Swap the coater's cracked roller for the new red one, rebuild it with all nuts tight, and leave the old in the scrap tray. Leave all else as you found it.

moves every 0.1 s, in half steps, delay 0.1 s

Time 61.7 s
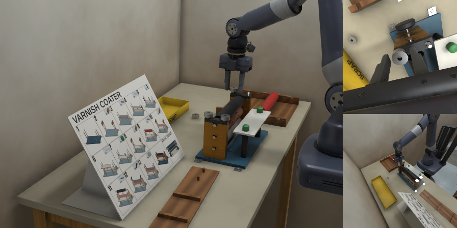C521 R562638662500600500582500443040e615533615

R500498500500614502500
R500500500498614502500
R502500500498616500500
R502500500500614500500
R500498498500612500500
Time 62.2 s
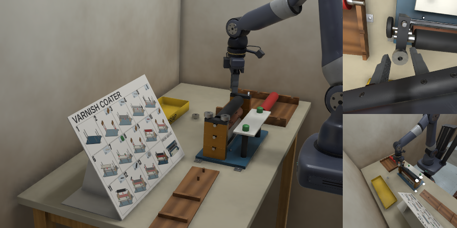C521 R562638662500600500478500402040e615533615

R500498498498612500500
R502500500498614500500
R502500500500616500500
R502498500500614500500
R500498500500616502500
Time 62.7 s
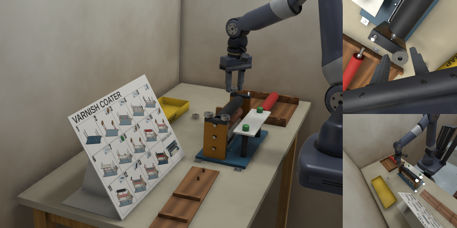C521 R562638662501600500407500462040e615533615

R500500500500614502500
R502500500500614500500
R502500500498614500500
R500498500498614500500
R500498500500588500460
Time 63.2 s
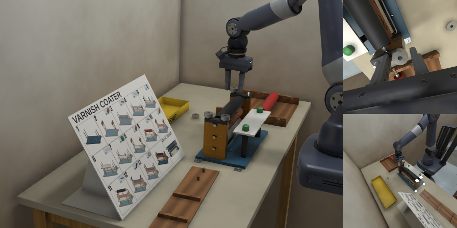C521 R562638662500600500423501563040e615533615

R502500498500542500500
R502500498
hold
hold
hold
R502498500500474500500
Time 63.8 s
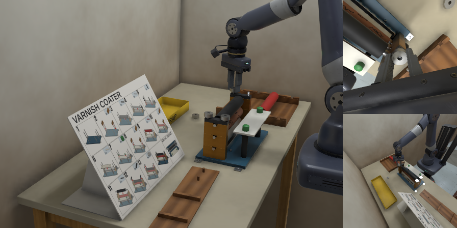C521 R562638662500600500444501583027e615533615

R502498500502430500500
R502498500502400500500
R502498498502392500500
R502498498502388500500
R502498498502388500500
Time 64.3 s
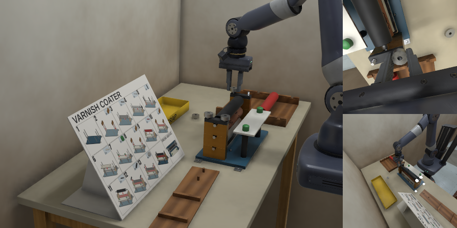C521 R561638662500600500405500533027e615533615

R502496498500386500500
R502496498500388500500
R502496498502390500500
R502496498502388500500
R502496498500388500500
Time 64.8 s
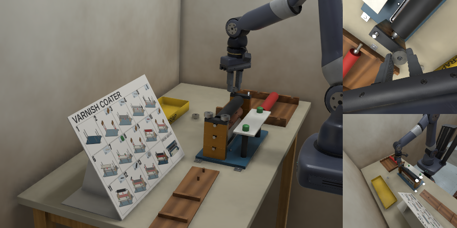C521 R561638662500600500424500434027e615533615

R502496498500388500500
R502494500502390500500
R502494500502390500500
R502494500502390500500
R502494500502388500500
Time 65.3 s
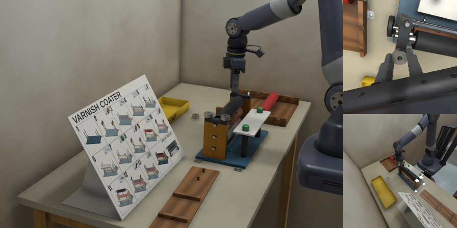C521 R561638662500600500528499404027e615533615

R502494500502388500500
R502494500502388500500
R502492500502388500500
R502496498502388500500
R502498500500412500500
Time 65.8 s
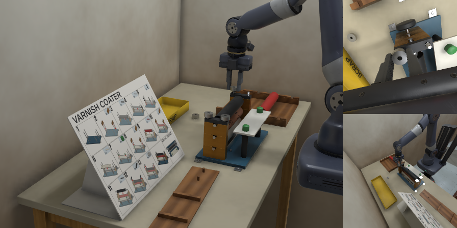C521 R562637662500600500594500466027e616533615

R502500500500458500500
hold
hold
hold
R500478500
R498460500500506500500
